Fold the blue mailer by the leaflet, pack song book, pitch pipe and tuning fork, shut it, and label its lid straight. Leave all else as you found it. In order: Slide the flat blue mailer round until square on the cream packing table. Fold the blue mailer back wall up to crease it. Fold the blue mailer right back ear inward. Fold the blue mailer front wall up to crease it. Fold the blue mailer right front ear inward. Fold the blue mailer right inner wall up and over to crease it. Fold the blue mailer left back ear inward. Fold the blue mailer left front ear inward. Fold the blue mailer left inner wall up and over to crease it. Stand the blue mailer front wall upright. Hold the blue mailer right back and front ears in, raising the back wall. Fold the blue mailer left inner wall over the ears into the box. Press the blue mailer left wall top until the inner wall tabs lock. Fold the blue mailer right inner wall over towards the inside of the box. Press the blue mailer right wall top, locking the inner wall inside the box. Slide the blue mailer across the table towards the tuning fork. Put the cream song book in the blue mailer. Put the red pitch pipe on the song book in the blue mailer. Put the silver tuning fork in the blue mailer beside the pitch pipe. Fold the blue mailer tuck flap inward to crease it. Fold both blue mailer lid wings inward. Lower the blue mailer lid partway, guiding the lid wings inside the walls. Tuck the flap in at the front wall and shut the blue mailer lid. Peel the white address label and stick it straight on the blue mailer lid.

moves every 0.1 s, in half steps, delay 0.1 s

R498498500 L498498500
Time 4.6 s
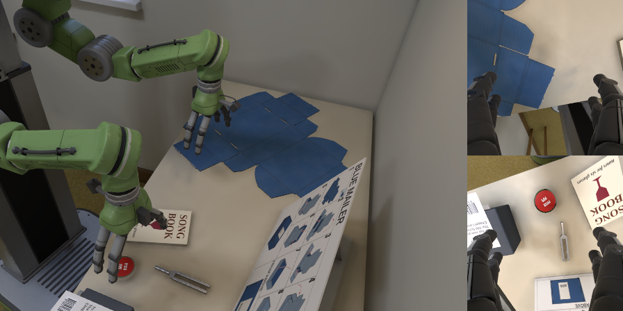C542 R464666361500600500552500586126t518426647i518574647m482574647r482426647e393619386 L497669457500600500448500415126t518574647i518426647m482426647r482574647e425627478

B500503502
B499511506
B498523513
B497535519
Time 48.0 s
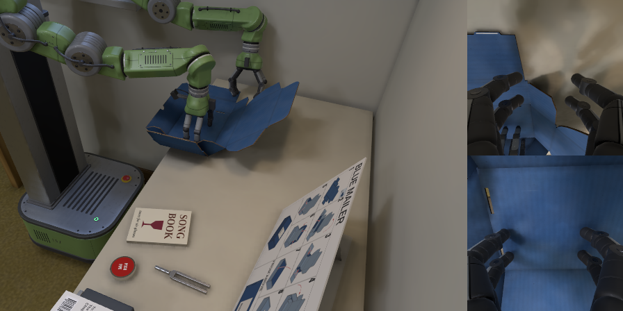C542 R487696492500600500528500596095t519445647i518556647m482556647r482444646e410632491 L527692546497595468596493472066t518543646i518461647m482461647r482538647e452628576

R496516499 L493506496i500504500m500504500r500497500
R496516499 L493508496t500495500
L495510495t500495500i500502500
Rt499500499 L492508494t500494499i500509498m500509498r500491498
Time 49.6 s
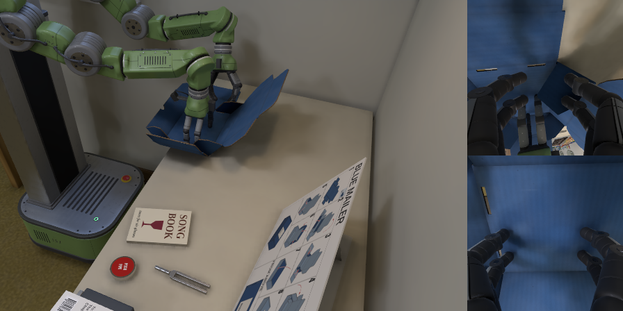C542 R488698492501600500528500596095t519444647i518556647m482556646r482444647e410632491 L505686528504589454594481472050t518533647i518467647m482467647r482533647e430643575

L489440556503500505500
L466458564506500507500
L446488567508500508500
L432514566511500510500r500501500
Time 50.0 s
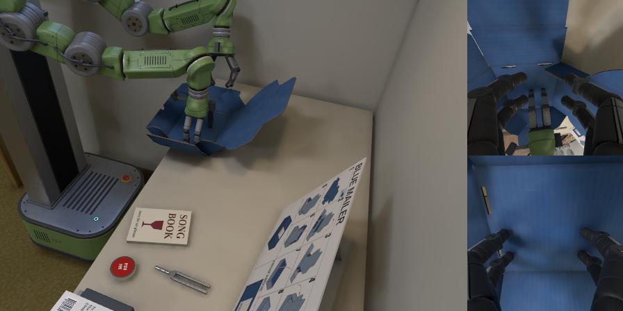C542 R488698492501600500528500596096t519444647i518556646m482556646r482444647e410632491 L502676539502590457595485472050t518533647i518467647m482467647r482532647e429642578

L425528564513500509500
Ri500503501 L425530564513500509500
Rr500500501 L425530564511500512500
L426532561511500512500
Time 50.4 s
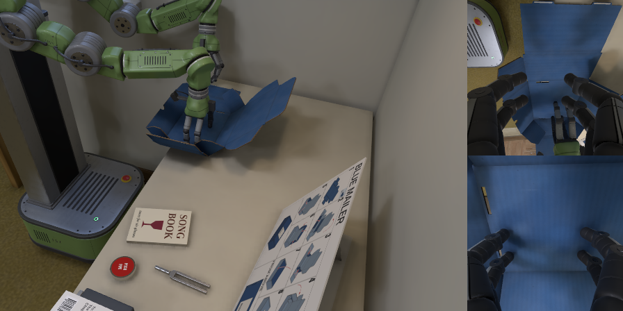C542 R488698492501600500528500596095t519444647i518556647m482556646r482444647e410632491 L487681553497593464595492471050t518533647i518467647m482467647r482533647e417645582

Ri500503500 L438546542511500510500
L452556522508500506500
L473542509505500505500
L490516502
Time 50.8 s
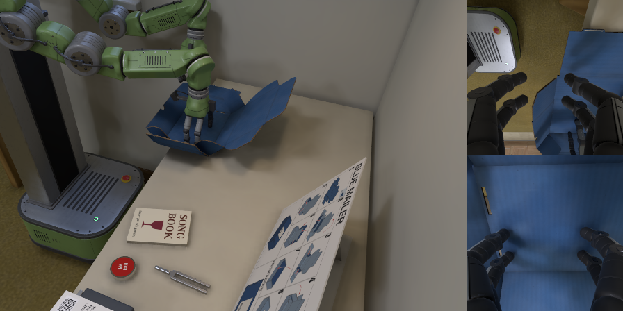C542 R488698492501600500528500596095t519444647i518556647m482556646r482444647e410632491 L475691561492595469596499471050t518533647i518467647m482467647r482533647e406649584

hold
hold
Ri500504500
Rr500499500
L502502500
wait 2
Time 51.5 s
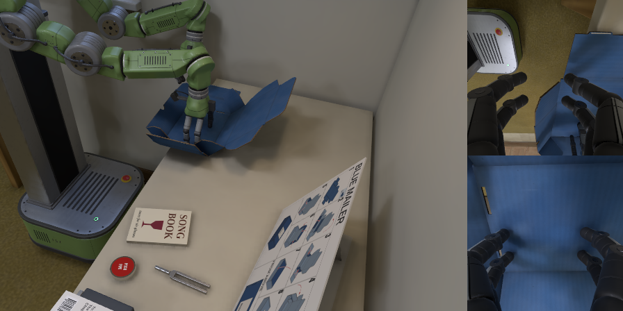C542 R488698492501600500528500596096t519444647i518556647m482556646r482444647e410632491 L475691561491595470596500471050t518533647i518467647m482467647r482533647e405649584

hold
L523508478498500500500
L545514456494500501500
L556496449490500502500
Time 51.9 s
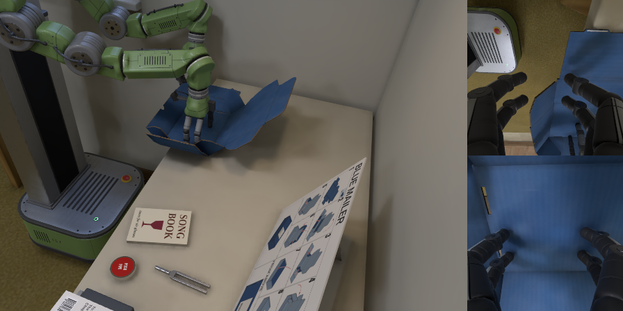C542 R488698492501600500528500596096t519444647i518556647m482556646r482444646e410632491 L478693558491595469596500471050t518533647i518467647m482467647r482533647e407649584

L551474455486500503500
L537466448486500501500
L522470437488500501500
L503480427m500502500
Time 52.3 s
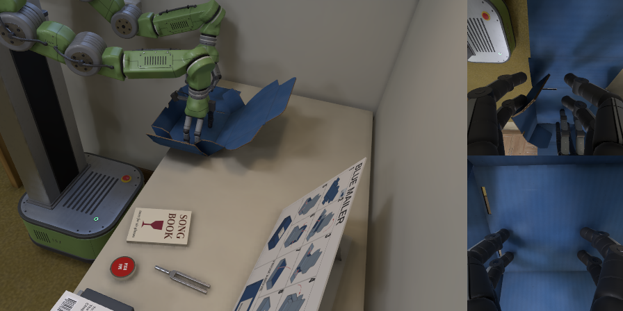C542 R488698492501600500528500596095t519444647i518556647m482556646r482444646e410632491 L486689548488592461596500471050t518533647i518467647m482465647r482533647e418646581

Rt499500500r500499501 L486492427
L477504438m500502500
Ri500505500 L475506459
L493476498
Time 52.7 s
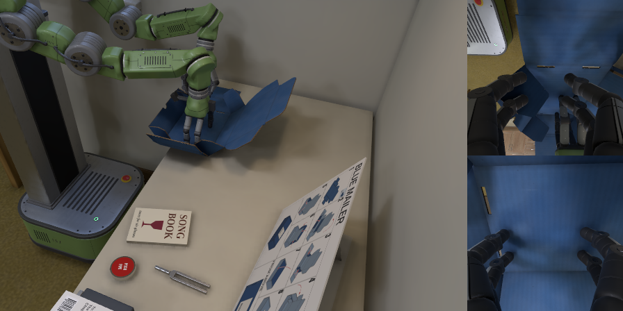C542 R488698492501600500528500596096t518444647i518556646m482556646r482444647e410632491 L483687534488591460596499471050t518533647i518467647m482468647r482533647e418646578

L514440534500498500500
L520430557503492495500
L512444567509484487500
L500474576517472477500m500499500
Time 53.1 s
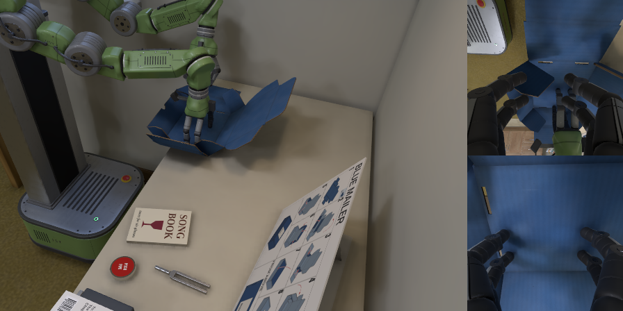C542 R488698492501600500528500596096t518444647i518556647m482556646r482444647e410632491 L485677541492592461597497475050t518533647i518467647m482468647r482533647e419643579

L496500583523460470500
L490516587526456465500
L493520590528456464500
Rr500498500 L493520590528456464500
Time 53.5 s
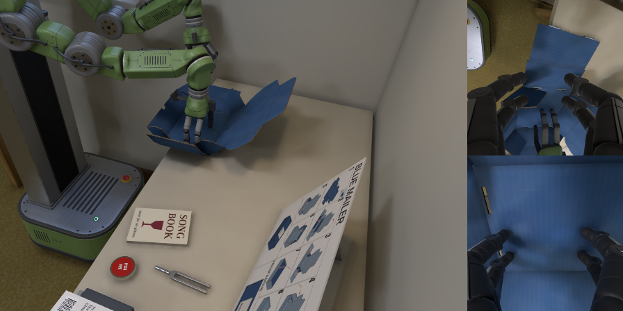C542 R488698492501600500528500596096t518444647i518556647m482556646r482444647e410632491 L486676559522595477597477500050t518533647i518467647m482467647r482533647e405649583

L494518584528458464500
L497512554519472477500
L499504521
hold
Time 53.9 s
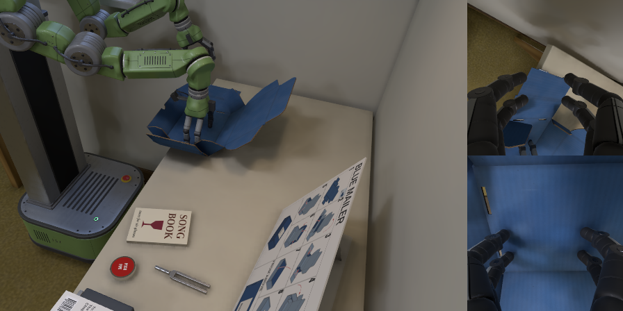C542 R488698492501600500528500596096t518444647i518556647m482556646r482444647e410632491 L486679574544590499589457518050t518533647i518467647m482467647r482533647e389654585

L501502498502500500500
hold
hold
L497536505499498486500
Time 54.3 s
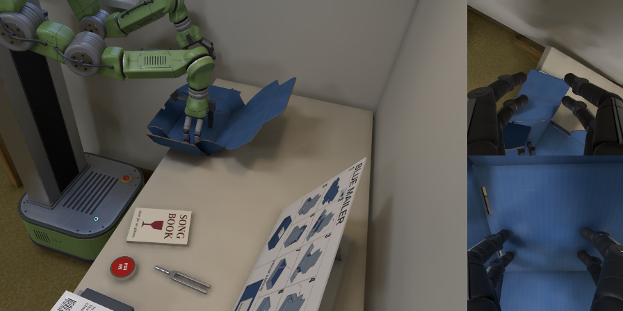C542 R488698492501600500528500596096t518444647i518556647m482556646r482444647e410632491 L486679574544590499588457517050t518533647i518467647m482467647r482533647e389654585

L496572509497496472500
L493590512500496465500
L497584511500496465500
Rr500498500 L509566504500496475500
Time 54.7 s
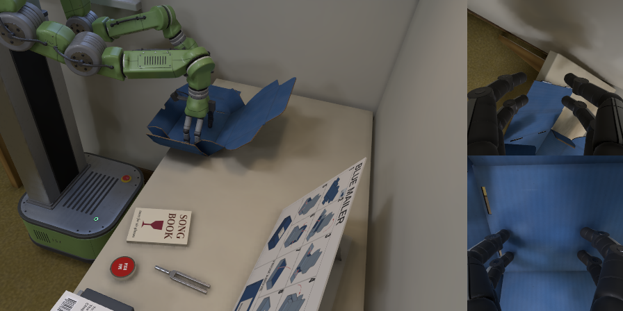C542 R488698492501600500528500596096t518444647i518556647m482556646r482444646e410632491 L486693576559581500579442520050t518533647i518467647m482467647r482533647e376655587

Rt501500499 L526542496501498485500
L536526489
Rt501500500 L536514489498500499500
L521480495488494501500
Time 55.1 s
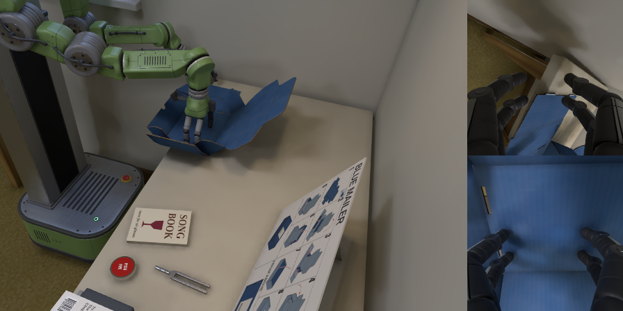C542 R488698492501600500528500596096t519444646i518556647m482556646r482444646e410632491 L491701575566575500573435521050t518533647i518467647m482467647r482533647e373656587

Rr500497501 L506448499476488504500
Rt499500500 L495432495467486508500
Ri500505500 L495428487460488514500
L495428479452492522500
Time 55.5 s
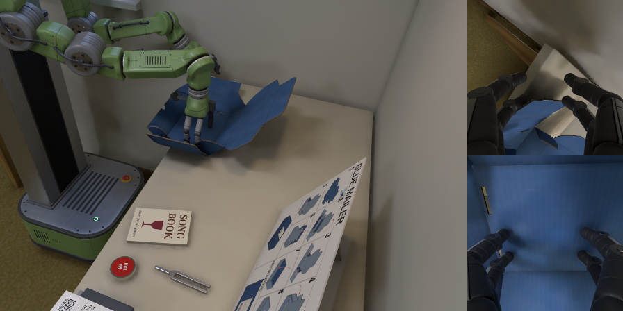C542 R488698492501600500528500596096t519444647i518556647m482556646r482444647e410632491 L492691574563577491573444538050t518533647i518467647m482467647r482533647e376656586

L497430470447494529500
L497448464459494543500
L497468462474494556500
L499478461482496562500
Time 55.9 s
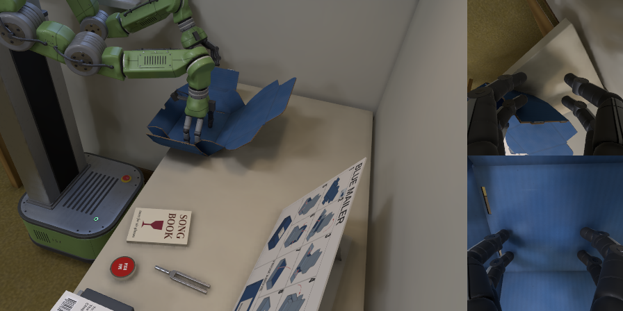C542 R488698492501600500528500596096t518444646i518556647m482556646r482444647e410632491 L490679567544585470581478555050t518533647i518467647m482466647r482533647e388654585

L498480457486496561500m500502499
L491478447491498546500
Rr500501500 L484476434495498528500e538476489
Ri500500501 L477480421499498513500e510492483
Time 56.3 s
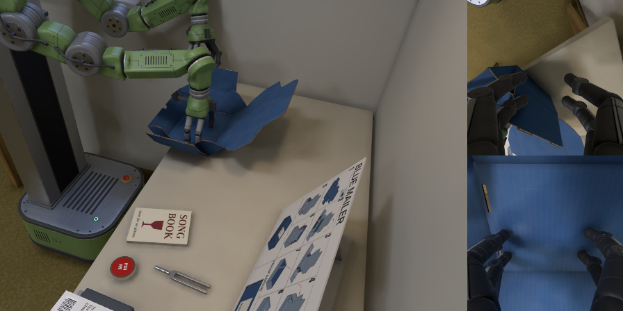C542 R488698492501600500528500596101t518444646i518561646m482556646r482440647e410632491 L488675558513592464581511557050t518533647i518467647m482468646r482533647e408647584

Rt500503500i500495501m500495501r500504501 L475486415505498503500e497500478
Rt500507501i500488502m500489501r500510502 L475496414510498498500e490502476
Rt500512501i500481502m500482501r500517502 L476506417516496496500m500499501e490504476
Rt500514500i500476501m500479500r500522501e498504500 L479514429517496496500e494508475
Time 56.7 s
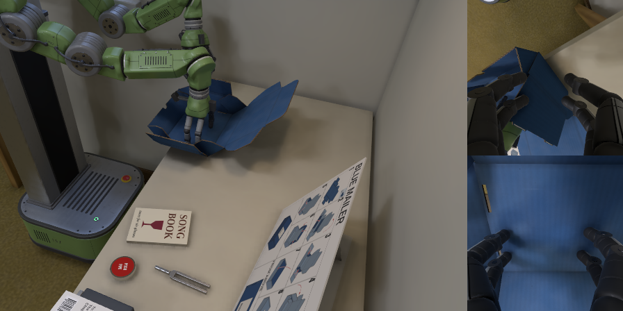C542 R488698492501600500528500596097t518446647i518559647m482553647r482442647e410632491 L483673541512594468580510559050t518533647i518467647m482469646r482533647e408646580

Rt500510500i500480501m500485500r500518501 L484518442516496496500
Rt500501500i500487500m500498500r500511500 L491514465m500496501
Rt500495500i500494500m500507500r500505500 L497506486m500494501
Rt500493500i500498500m500510500r500502500 Lm500493501
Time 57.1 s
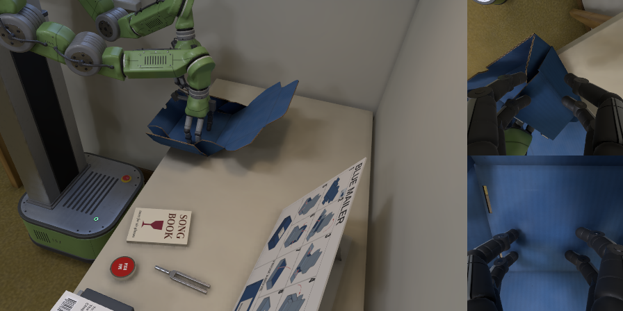C542 R488698492501600500528500596078t518456647i518549647m482538647r482451647e410632491 L480676532515596477579503562050t518533647i518467647m482472646r482533647e407647576

Rt500494500i500500501m500511500r500500501 Lm500492501
Rt500495500i500503500m500514500r500496500 L500500500t500501500i500499500m500490502r500501500
Rt500494500i500507500m500517499r500492500 L504486517504502499500t500506500i500493500m500483501r500506500
Ri500509500m500515499r500490500 L512466540505504497500t500512500i500488500m500475500r500512500
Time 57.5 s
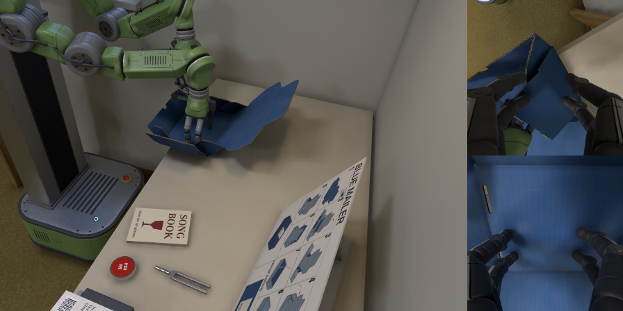C542 R488698492502600500528500596086t518448647i518550646m482550647r482451647e410632491 L480676532515596477579503562051t518534647i518467647m482469646r482534647e407647576

Ri500510500m500507499r500489500 L515450552509506496500t500515500i500485500m500471498r500515500
Ri500511500m500499500r500488500 L514440550516506496500m500475497
Ri500511499m500496500r500488499 L509432539521506495500m500483497
Ri500512500e498508500 L505428528525508492500m500496499e508444492
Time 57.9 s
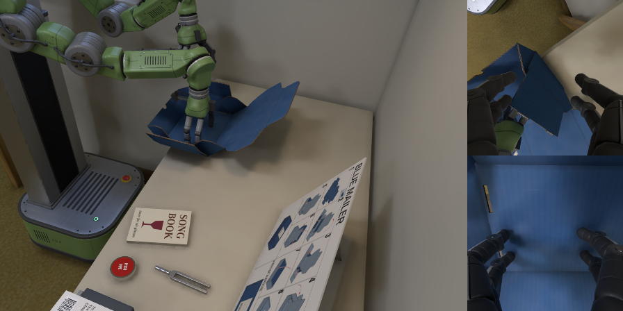C542 R488698492501600500528500596092t518445647i518553647m482559646r482445647e410632491 L483665542517597484581495559081t518549647i518452647m482439645r482548647e409643576

Ri500509500r500491499e498510500 L483460504523528492500m500509502e485460496
L456502480519554493500i500499500m500513502r500501500e464490503
Ri500505499r500503500e496510501 L439532470517568496500m500511502e449510508
Rt501498500r500506501 L438538466516570496500e449514512
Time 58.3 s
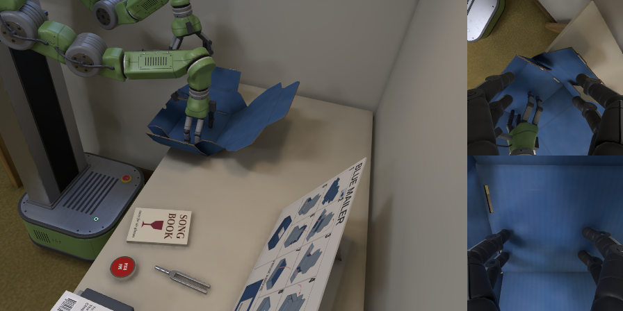C542 R488698492501600500528499596097t518445647i518559647m482557646r482437646e411633491 L478660542520598494593483534083t518550647i518451647m482446646r482549647e407636576

Rr500506501e496502501 L440548463513564495500e450524514
Ri500501500m500499501 L439562461511554493500e449534519
Ri500499500r500505500e494506499 L439572459509548494500e452540522
Rt500499500i500498500 L443572460509546494500
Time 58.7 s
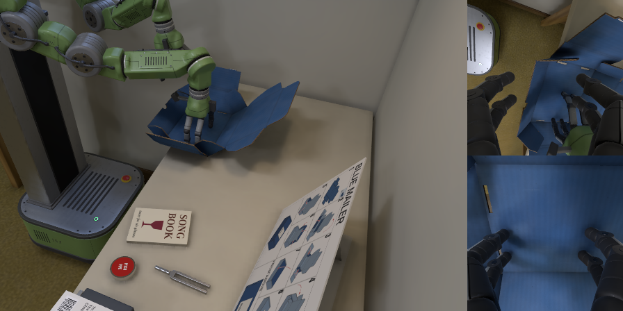C542 R488698492501600500528500596102t519444647i518562646m482556646r482441646e411633491 L465671535522597494597477490083t518550647i518450647m482450647r482550647e396641579

Ri500496501m500499501r500505501 L462548472505532495500
Ri500496501 L483520490
Ri500496501
Ri500495501r500504501 L500500500
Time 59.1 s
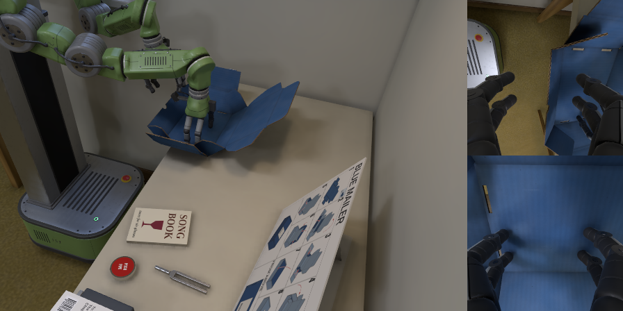C542 R488698492501600500528500596100t518444646i518560646m482556647r482443646e410633491 L458679530524597493593475472083t518550647i518450647m482450647r482550647e390647583

Ri500494501 L502500500
L517512496500502500500
Ri500493501 L539526492500504500500
L553534489500504500500
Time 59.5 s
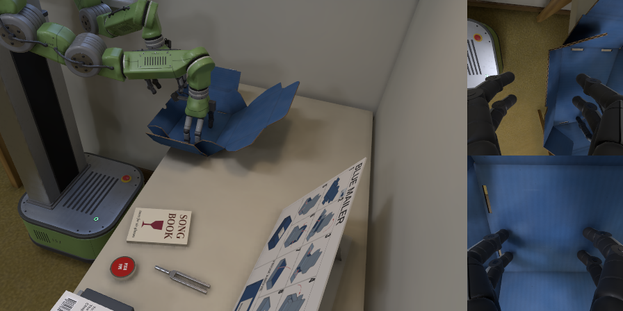C542 R488698492502600500528500596100t518444646i518559646m482556647r482443646e410633491 L461681530524597492593475471083t518550647i518450647m482450647r482550647e391647582

Ri500492500r500505501 L556534486
L554526485500502502500
Ri500493501 L554516485503500505500
Ri500495501 L550510484505500511500
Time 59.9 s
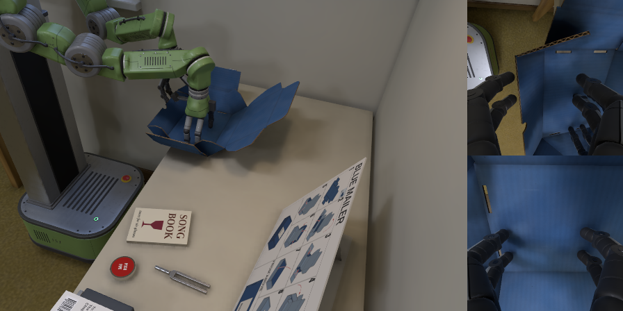C542 R488698492502600500528500596096t518444646i518555646m482556647r482443646e410633491 L472687527522597492592477469083t518550647i518450647m482450647r482550647e398648577

Rr500506501 L546508485504500516500
L536516487504500516500
Rt500501500 L527530491506500515500
L517540496505500513500m500502500
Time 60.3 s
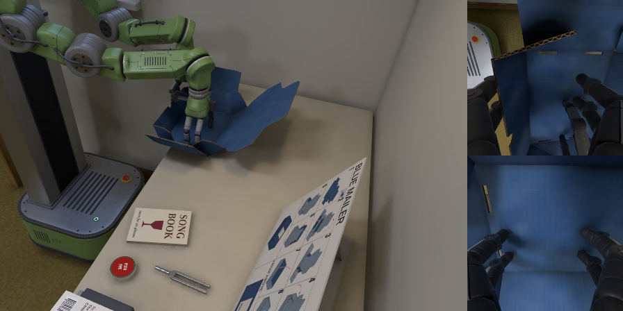C542 R488698492502600500528500596096t518444647i518555646m482556647r482443646e410633491 L481690524511599496594488469085t518550647i518449647m482449647r482550647e410645569

Ri500496501 L510542498502500510500i500502500
Rm500499500 L504540499501500506500
Ri500496502 L500538500501500504500m500502500
R494496499499504502500 L500526500i500502500
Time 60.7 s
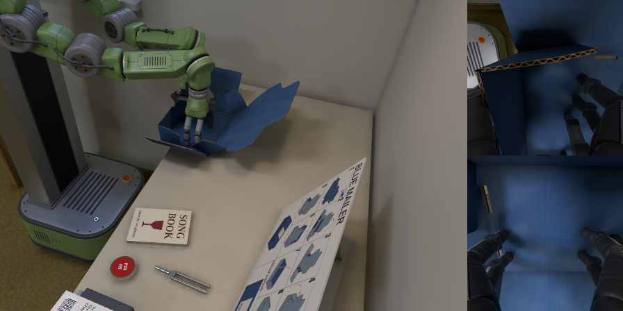C542 R488698492502600500528500596096t518444646i518555646m482556647r482444646e410633491 L482697524504600498595496469085t518550647i518449646m482449647r482550647e416644567

R497470497499506502500r500506502 L498518500m500502500
R501440494i500497501r500502501
R500422492500502502500i500502499r500497499 Lr500502501
R498418490i500504499r500496499 Lr500503501
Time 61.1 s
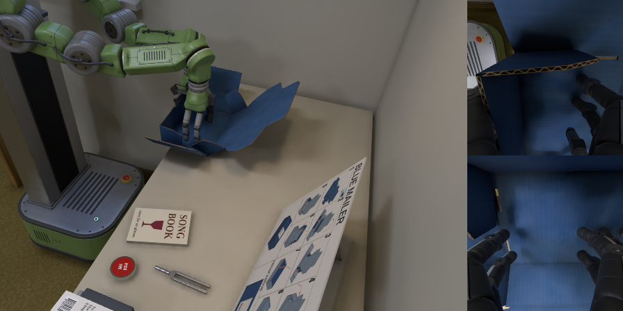C542 R487690491501600499531500595092t518444646i518552648m482556647r482448648e410631491 L483699523505600498595494469083t518549647i518450646m482450646r482548646e416644567

R497418488m500501500r500496499
R497430472502500500500 Lr500504501
R498446451503500497500 Lt500501499
R500462434505500497500
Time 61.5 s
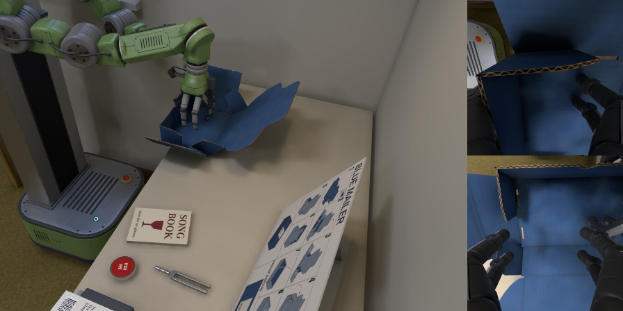C542 R487674487501600500531499595095t518444646i518555647m482556647r482444647e410625490 L483699523505600497595494469083t518550647i518450646m482450646r482548646e415644567

R500474424505500497500 Li500501501r500505502
R498482418505500497500
R499484420505500495500 Lt500500501r500506502
R499488447
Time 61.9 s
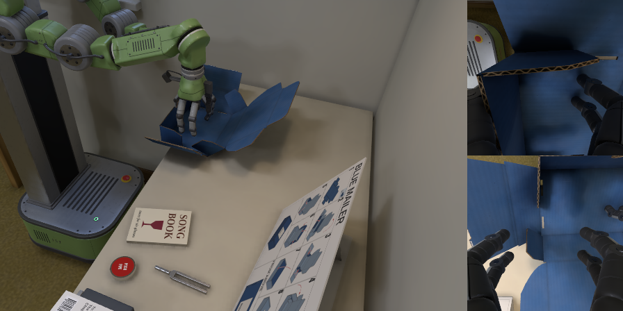C542 R486669472504600504531494595095t518444646i518556647m482556647r482444647e410623483 L483699523506600497595494469085t518551646i518450647m482450646r482548647e415644567

R501494477 Lr500507501
Lr500508501
hold
Li500501500
